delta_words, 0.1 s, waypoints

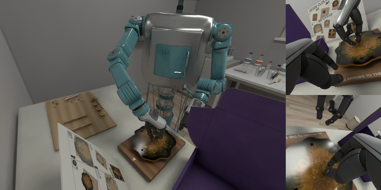R 69 426 393, 0 100 0, 96 0 -29, 0, tips 16 34 123, 17 54 124, 7 44 66. L 192 411 447, -34 93 -13, 35 25 90, 5, tips 15 -32 124, 16 -61 125, 6 -44 75. Base. Camera 1288, 2 50 87, 100 -5 0

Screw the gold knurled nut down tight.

R down 5 away 1 cw 29t503528487i505476487m500500497 L right 0 tipaway 0 open 1t500500500i500500500m500500500 B500500501
